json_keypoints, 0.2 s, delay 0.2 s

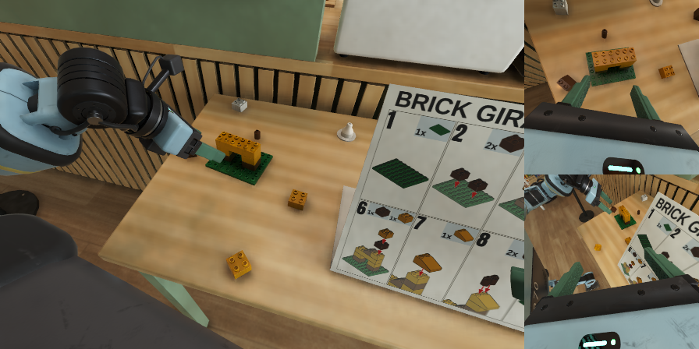R 382 -114 275, 20 80 -57, 97 -25 -1, 110. L 492 281 103, 55 -24 -80, -40 -91 0, 72. Base. Camera 212 32 436, 59 27 -76, 42 -91 0
{"right": {"points": [358.3, -209.9, 343.6, 319.2, -98.4, 275.2, 445.2, -130.4, 274.4]}, "left": {"points": [425.4, 309.9, 198.9, 473.0, 238.6, 103.1, 510.3, 322.7, 103.2]}, "base": [0.0, 0.0, 0.000]}

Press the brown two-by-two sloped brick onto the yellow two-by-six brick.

{"right": {"points": [358.3, -209.2, 343.7, 319.1, -97.8, 275.2, 445.1, -129.9, 274.4]}, "left": {"points": [425.4, 310.3, 199.1, 473.0, 238.9, 103.4, 510.3, 323.1, 103.4]}, "base": [-16.8, 64.1, -0.088]}
